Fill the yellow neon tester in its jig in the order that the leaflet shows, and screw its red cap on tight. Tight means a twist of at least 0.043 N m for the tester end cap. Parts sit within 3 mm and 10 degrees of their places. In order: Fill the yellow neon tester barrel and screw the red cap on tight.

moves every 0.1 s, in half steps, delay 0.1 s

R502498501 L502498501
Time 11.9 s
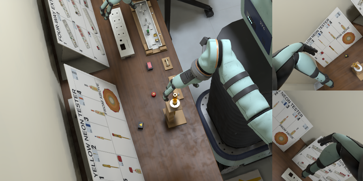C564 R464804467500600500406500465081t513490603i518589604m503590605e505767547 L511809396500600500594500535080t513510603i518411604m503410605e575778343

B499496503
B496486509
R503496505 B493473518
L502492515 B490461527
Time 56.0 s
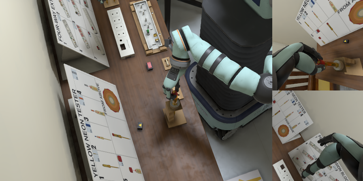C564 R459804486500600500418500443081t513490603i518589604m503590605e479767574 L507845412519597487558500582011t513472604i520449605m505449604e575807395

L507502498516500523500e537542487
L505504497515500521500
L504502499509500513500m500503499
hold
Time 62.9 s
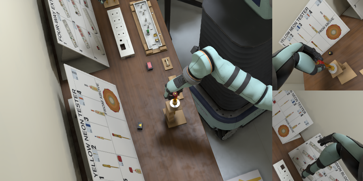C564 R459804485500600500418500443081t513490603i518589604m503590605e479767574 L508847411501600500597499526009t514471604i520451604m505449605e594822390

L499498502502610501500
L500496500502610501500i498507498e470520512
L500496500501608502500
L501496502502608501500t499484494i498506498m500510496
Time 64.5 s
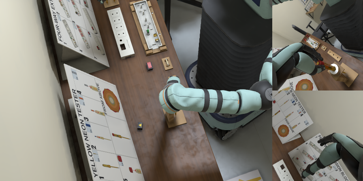C564 R459804485500600500418500443081t513490603i518589604m503590605e479767574 L507847412500600500508500400012t512473604i520451605m505448606e575821397

L504496501500418500500t500502500i500497500m500498500
L504496499500402500500t501502500i500497500m500497500
L502498499500394500500t501504500i500496500m500496500
L502498501499392502500t500503500i500496500e560510486
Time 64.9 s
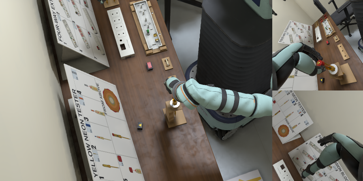C564 R459804485500600500418500443081t513490603i518589604m503590605e479767574 L507847411501600500566499425017t512476604i520448605m505445606e587827393

L501496502499392502500t500502500
L501496502501390502500i500498500e529486492
L501496502501392502500i500498500
L501498502500392500500
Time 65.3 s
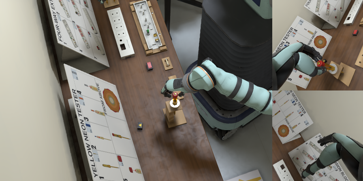C564 R459804485500600500418500443081t513490603i518589604m503590605e479767574 L507847411501600500600499497022t513478604i520444605m505442606e598826391

L501498504500390500500
L501496504500390500500
L499494502498392499500
L500496500498392499500
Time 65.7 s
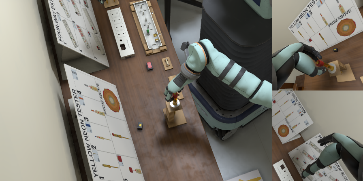C564 R459804485500600500418500443081t513490603i518589604m503590605e479767574 L508847412500600502570499572023t513478604i520443605m505442606e590818391

L501494502498408499500
L502492501498450499500
hold
hold
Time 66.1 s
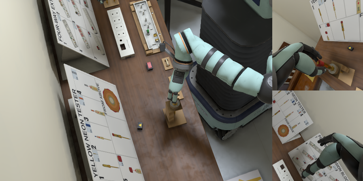C564 R458805486500600500418500443081t513490603i518589604m503590605e479767574 L507847412499600500524500597023t513478604i520443605m505442606e577805394

L504498501
Lt500496500i500503500m500506499
Lt500495500i500504500
Lm500506499
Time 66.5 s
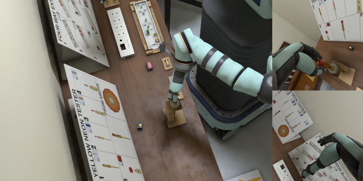C564 R459804485500600500418500443081t513490603i518589604m503590605e479767574 L507847412499600500524500597019t513477604i520444605m505445605e577804395

L502496501498502499500t500496500i500504500
L502496501500516500500t500501500i500504500m500499500e507526496
L504496501500548500500t500496499i500501500m500502499
L504498501500578500500t501491497i499502499m500504498
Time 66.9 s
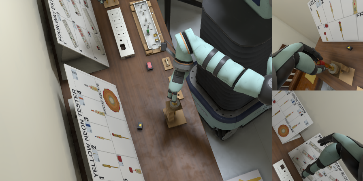C564 R459805486500600500418500443081t513490603i518589604m503590605e479767574 L507847412500600500534500594014t513475605i520448605m505447605e578806394

L504498501500596500500t501488497i499502499m500506498
L504498499500606500500t501488496i499504498m500507497
L502498501499610502500t500487496i499505498m500508497
L500498500501610502500t500486495i499506498m499509496e546544500
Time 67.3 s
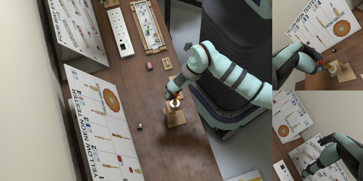C564 R459804485500600500418500443081t513490603i518589604m503590605e479767574 L508847412501600500588499547011t514472604i519449604m505448605e591820391

L502498501502610501500t500484494i499507498m499510496
L502498501502608501500t500483493
L500496500501608502500t500482493i499508498m500511496e472522511
L499496502501608502500t499482493
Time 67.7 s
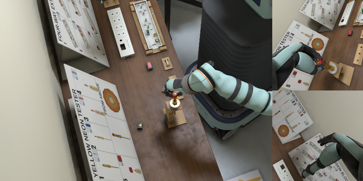C564 R459804485500600500418500443081t513490603i518589604m503590605e479767574 L508847411501600500594499467009t514471604i519449604m505448605e597827391

L501498504500610500500
L501496504500610500500
L501496502501610498500
L499496502500594500500t499484494i499506498
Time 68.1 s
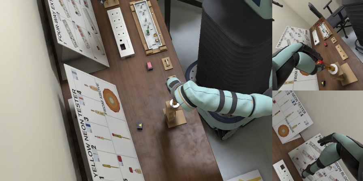C564 R459804485500600500418500443081t513490603i518589604m503590605e479767574 L508847411499600500539501408009t514471604i519450605m505448605e585826394

L499496504498550499500
hold
L504496501498502499500t498489496i500503498m500508496
Lt497491497i500502499
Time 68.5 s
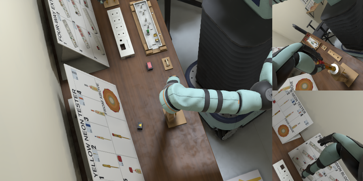C564 R459804485500600500418500443081t513490603i518589604m503590605e479767574 L507847412500600500508500400009t514471604i519450605m505448605e576822397

hold
Lt498489496i499503499
hold
L501498502500498500500t499494499i500502500m500504499
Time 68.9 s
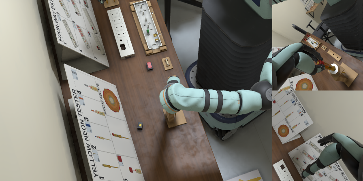C564 R459804485500600500418500443081t513490603i518589604m503590605e479767574 L507847411500600500508500400010t513472604i519450604m505448605e576821397

L503498503500496500500t500501500i501500500m499500500
L504496501500476500500i500499500m500499500
L502498501500446500500t500501500i500498500m500498500e534528491
L502498501500420500500t500502500i500497500m500498500
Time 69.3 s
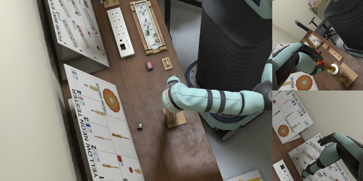C564 R459804485500600500418500443081t513490603i518589604m503590605e479767574 L507847411500600500521500402014t513474604i520449605m505447606e577822396

L504496501500402500500t500503500i500496500m500497500
L504496501500394500500e569520484
L502496501501392502500t500503500
L501496502501392502500
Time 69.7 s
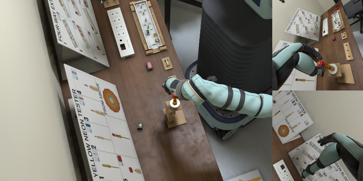C564 R459804485500600500418500443081t513490603i518589604m503590605e479767574 L508847411501600500582499443020t512477604i520445605m505444606e591828392

L501498502499390502500i500499500e526482491
L501498502500392500500
L501496502499392502500
L501496502499392502500i500499501
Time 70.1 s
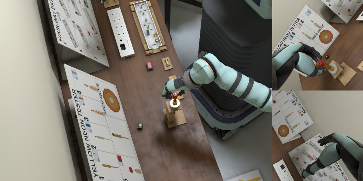C564 R459804485500600500418500443081t513490603i518589604m503590605e479767574 L508847411501600500598499521022t512478604i520444605m505443606e597824390

L499496502500392500500
L499496502500390500500
L501496502498390499500
L502494501497420497500
